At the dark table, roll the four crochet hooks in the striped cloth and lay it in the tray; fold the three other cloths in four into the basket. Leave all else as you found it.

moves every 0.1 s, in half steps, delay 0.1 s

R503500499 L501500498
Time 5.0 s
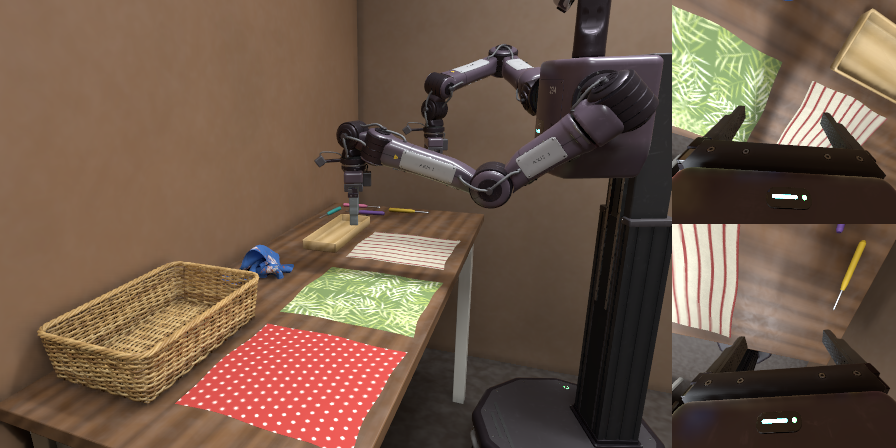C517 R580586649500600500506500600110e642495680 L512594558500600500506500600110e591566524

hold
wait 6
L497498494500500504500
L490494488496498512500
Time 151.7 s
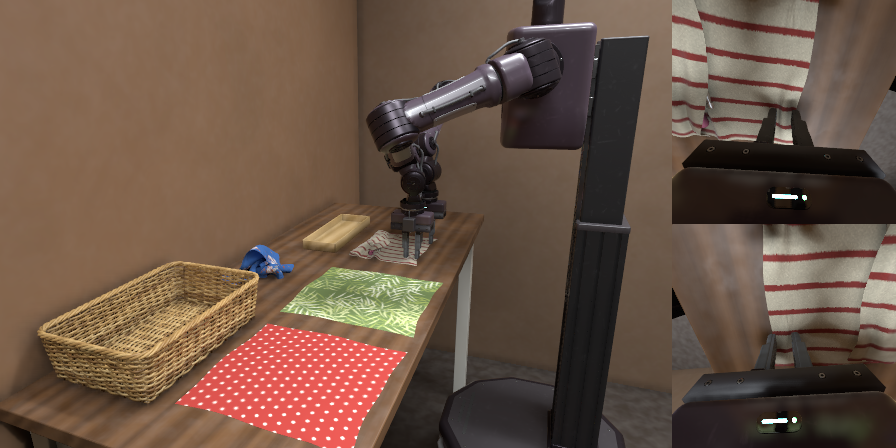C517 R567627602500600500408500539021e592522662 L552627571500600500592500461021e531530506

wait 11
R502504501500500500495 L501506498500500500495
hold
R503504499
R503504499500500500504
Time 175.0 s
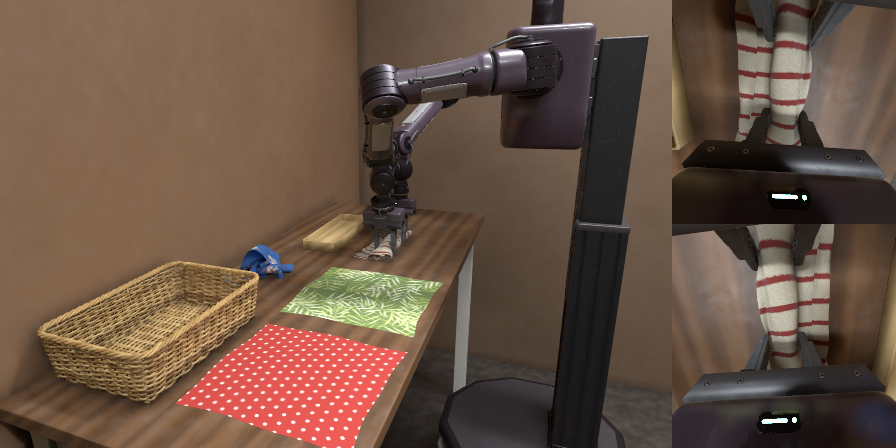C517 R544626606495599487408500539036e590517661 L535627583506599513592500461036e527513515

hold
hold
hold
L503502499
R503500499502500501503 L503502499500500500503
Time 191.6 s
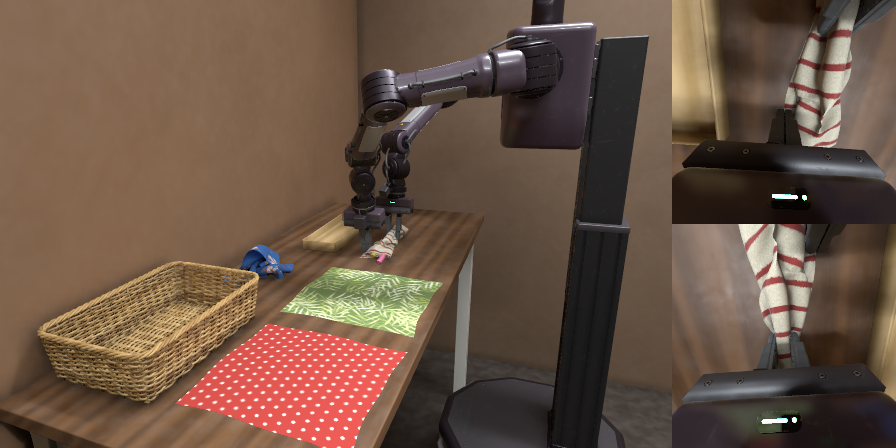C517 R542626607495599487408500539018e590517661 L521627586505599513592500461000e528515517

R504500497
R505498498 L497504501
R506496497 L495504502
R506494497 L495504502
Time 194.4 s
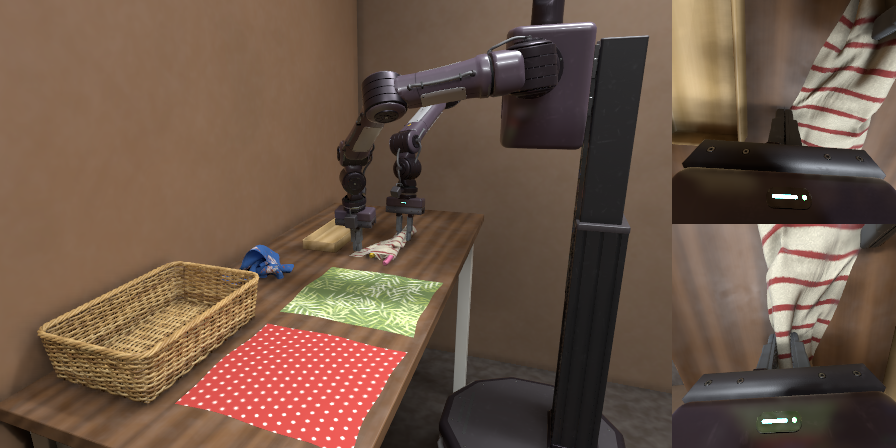C517 R550626604494599487408500539018e592518663 L515627589506599513592500461000e528516521

hold
hold
hold
hold
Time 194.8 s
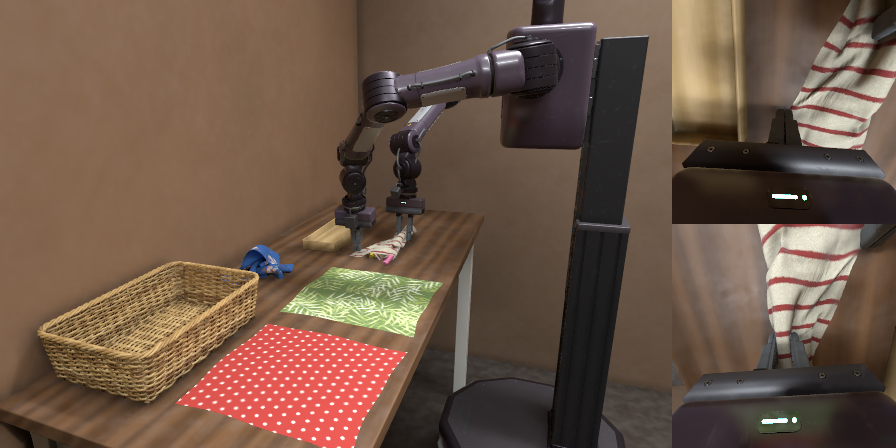C517 R550626604494599487408500539018e592518663 L515627589506599513592500461000e528516521

hold
hold
hold
hold
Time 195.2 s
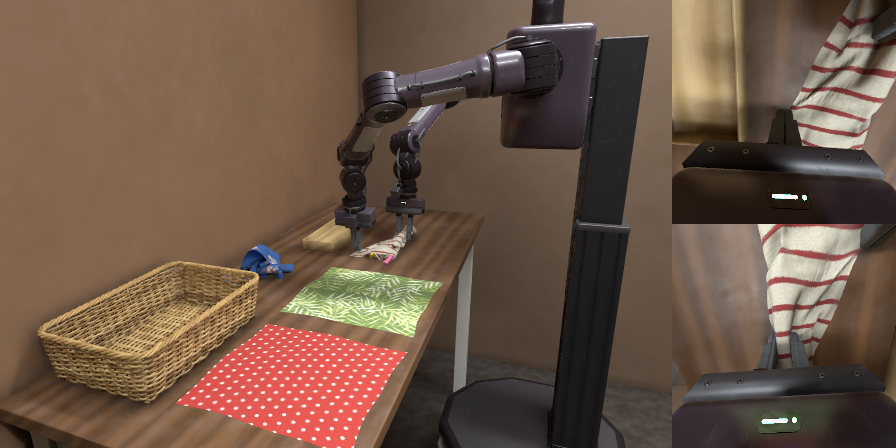C517 R550626604494599487408500539018e592518663 L515627589506599513592500461000e528516521

hold
R501502498500500500510
R501502498500500500508
hold
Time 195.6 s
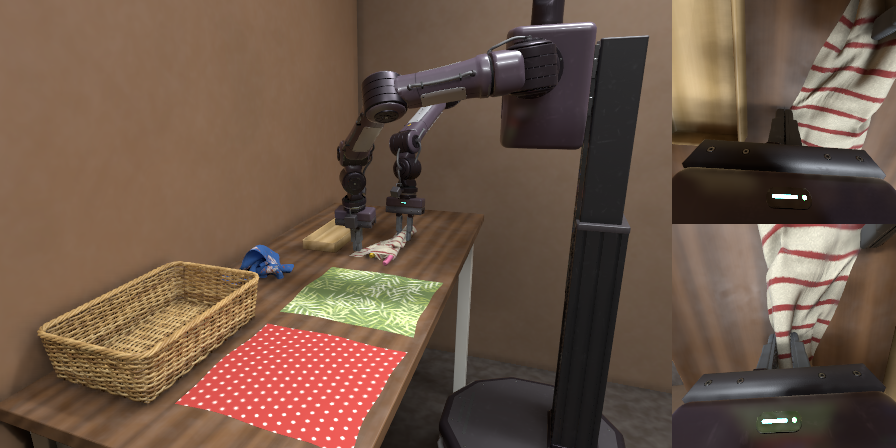C517 R550626604494599487408500539018e592518663 L515627589506599513592500461000e528516521

hold
hold
hold
R503502499500500500510
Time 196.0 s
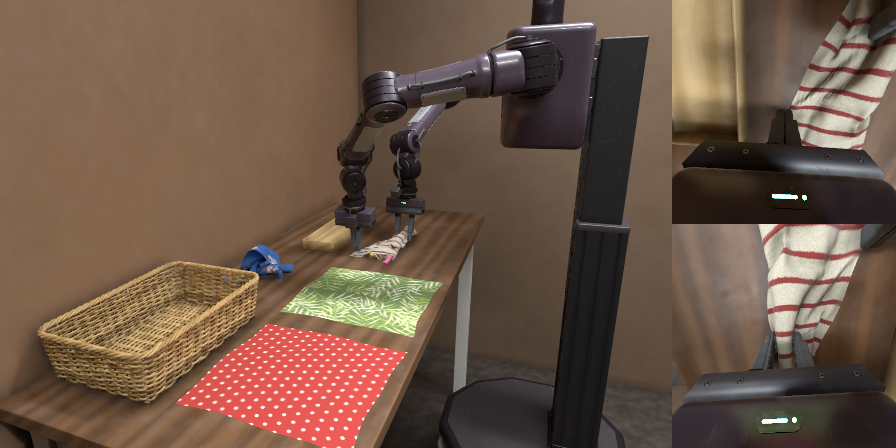C517 R550626604495599487408500539026e592518663 L514627589506599513592500461000e528516521

hold
hold
R500500500
hold
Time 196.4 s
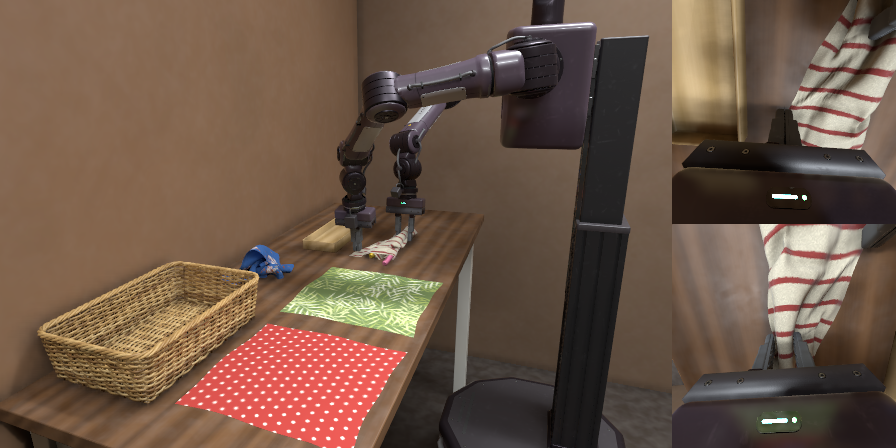C517 R551626604495599487408500539028e592518663 L514627589506599513592500461000e528516521

hold
R502502501500500500510
hold
R501502498
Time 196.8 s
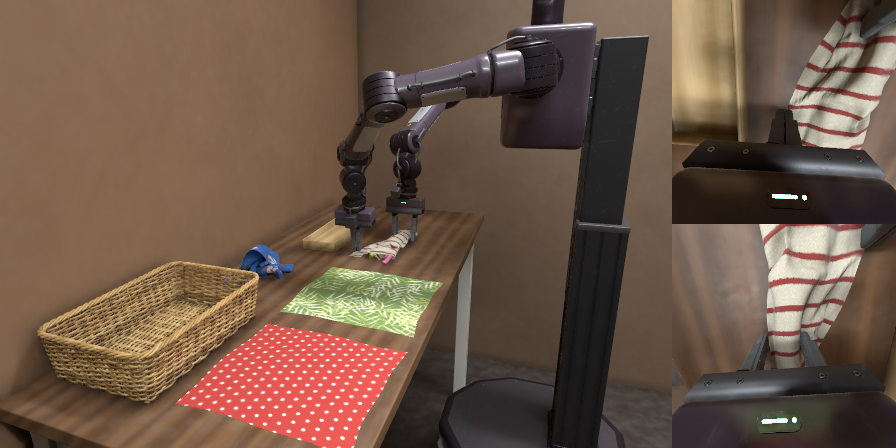C517 R551626604495599487408500539046e592518663 L514627589506599513592500461000e528516521

hold
hold
hold
hold
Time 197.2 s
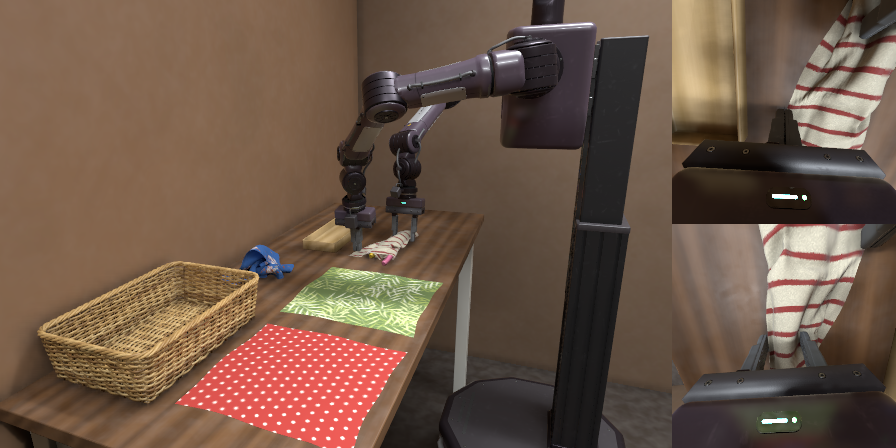C517 R550626604495599487408500539046e592518663 L514627589506599513592500461000e528516521

hold
R503496499 L501502498
R503488499 L501500498500500500508
R500480500 L501498498
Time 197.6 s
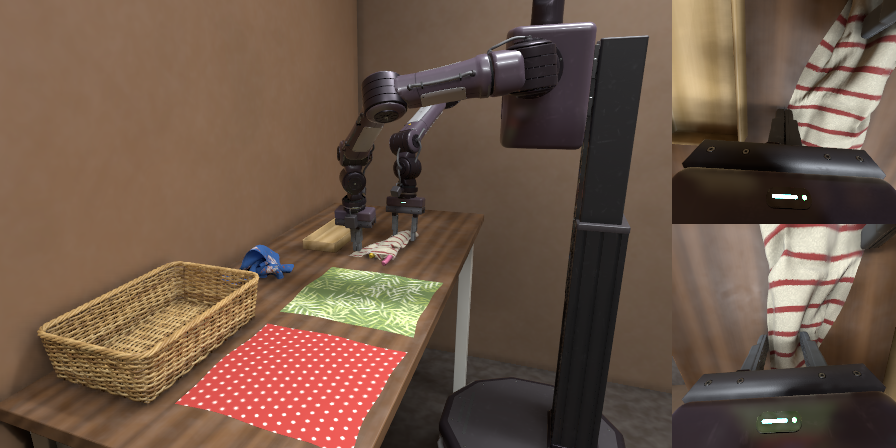C517 R551625604495599487408500539046e592518663 L514627589506599513592500461000e528516521

R500472500 L503494499500500500510
R502468501e498476504 L503492499
R501468503 L503490499499500502505
R498472508 L504490497
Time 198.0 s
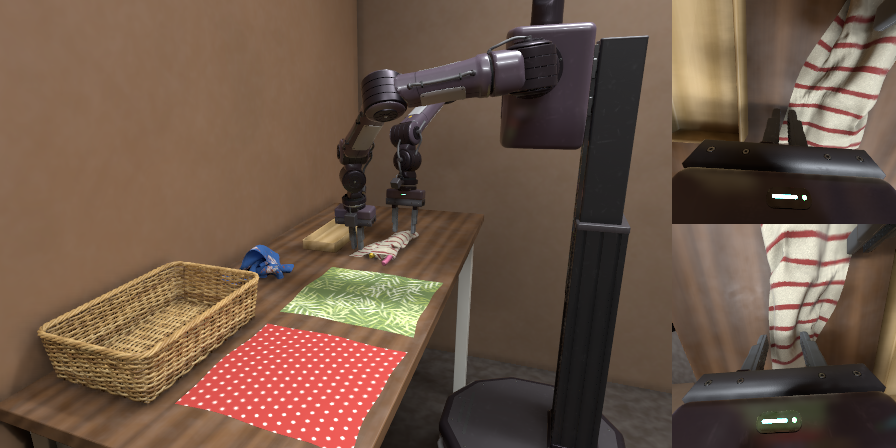C517 R551618604495599487408500539046e593514665 L515626588506599512592500461015e528515521

R496478516503500499497 L505488494497500501505
R494484524505500498500 L510488489495500502500
R494488529506500497500 L513486489495500502504
R493490530506500497500 L511486488496500503500
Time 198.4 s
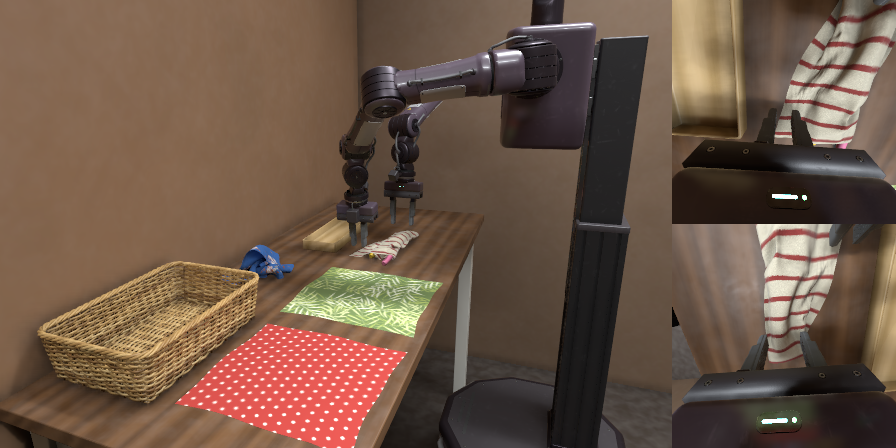C517 R549614608496599490408500539046e593511666 L516623587504599510592500461024e528513520

R494490529505500498500 L510486489496500503500
R495494522504500500497 L509492491495500502500
R497496514503500499500 L507494495
Le500492504
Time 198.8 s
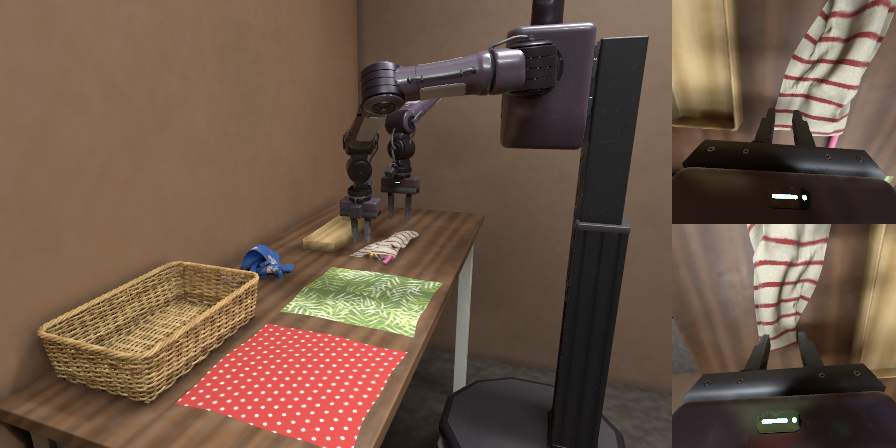C517 R548612614497600493408500539040e594508667 L518620585503600507592500461024e527511519

R502500501
R503502499
hold
hold
